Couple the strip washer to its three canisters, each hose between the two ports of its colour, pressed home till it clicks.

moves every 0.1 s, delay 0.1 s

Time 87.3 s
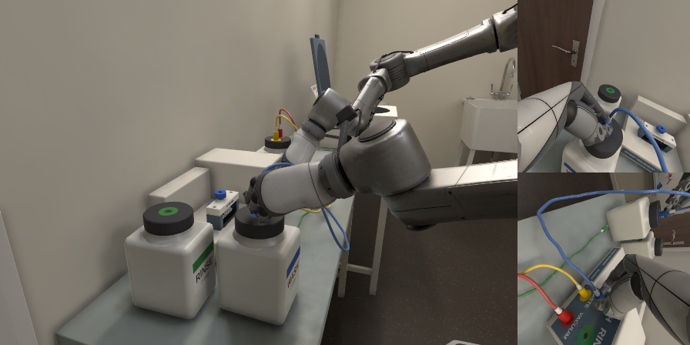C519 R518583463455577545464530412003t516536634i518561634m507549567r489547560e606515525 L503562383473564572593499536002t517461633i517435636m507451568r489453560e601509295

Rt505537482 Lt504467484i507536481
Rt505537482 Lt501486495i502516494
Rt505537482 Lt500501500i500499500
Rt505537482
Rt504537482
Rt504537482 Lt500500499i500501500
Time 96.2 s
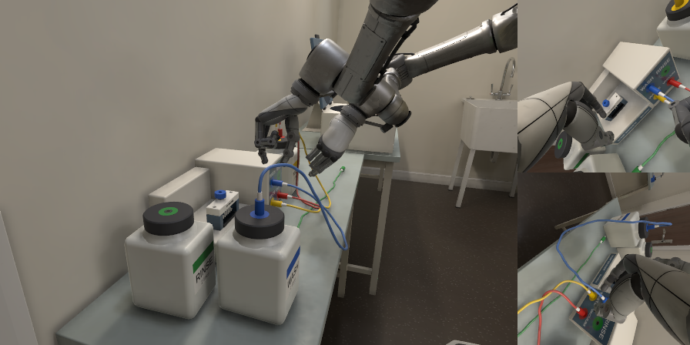C519 R550572462459576551448526419015t515528634i516573635m507547580r489544571e615520538 L512564426489594468591497458017t515472634i516425635m507453580r489457571e558469356

R556502524500515502500 L508544457478492510500
R550506535500517503500 L508548463481493509500
R543511543500518503500e534518525 L507555472485495507500e498545521
R538512549500519503500e536513527 L504551482490496505500e500542520
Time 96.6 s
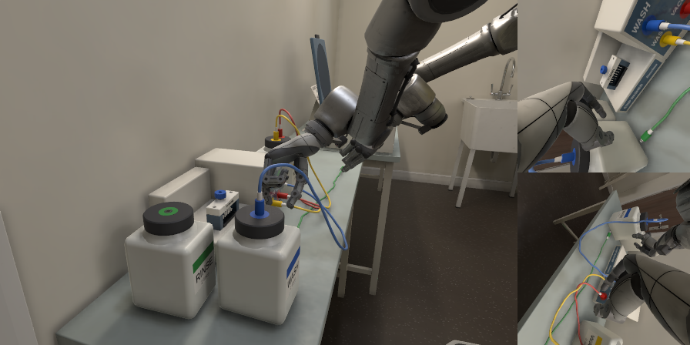C519 R568573473466575557433523430016t515528634i517574635m507548580r489544571e629527547 L514580411482582446594499467017t515472634i516425635m507453580r489457571e556483363

R536512551500519503500e540511526 L503541488493497503500e501534516
R537511551500519503500e544508525 L502525493
R537511550501519504500e544505524 L502511496
R533512553501520504500e544502523 L502503498499500501500
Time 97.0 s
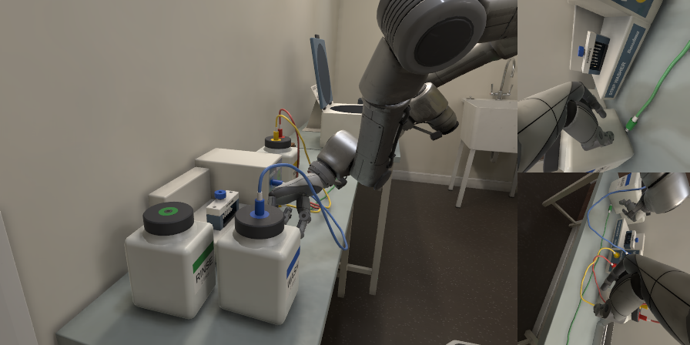C519 R584578494479575563416519450016t515528634i517574635m507548580r489544571e648530558 L515595407481577439595499470017t515472634i516425635m507453580r489457571e557492367

R525513555500521504500e542498521
R515513558500522504500e536494518 L501500500500500500500
R505513561500523505500e529491515
R499512561500524505500e523491512 L500500499
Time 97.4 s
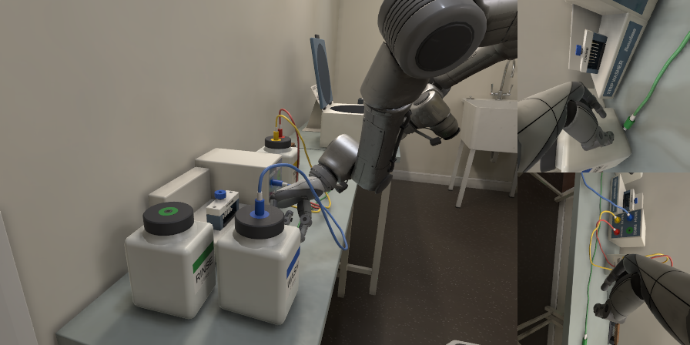C519 R594583518495574567403513478016t515528634i517574635m507548580r489544571e664528566 L515596407481576438595500470017t515472634i516425635m507453580r489457571e557493367

R497512561500524505500e519492509
R497511561500523505500e515493507
R497512562500523505500e512494506
R492512561500522505500e506496503
